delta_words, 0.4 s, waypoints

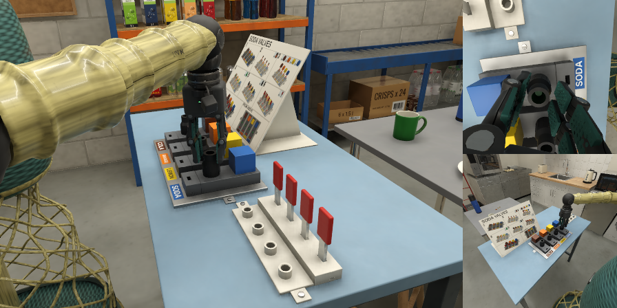R -59 311 691, 1 100 0, -99 1 11, 38. Base. Camera 405, -1 42 91, 100 4 0

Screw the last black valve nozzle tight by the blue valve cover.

R right 1 down 1 away 1 ccw 4 B500500500
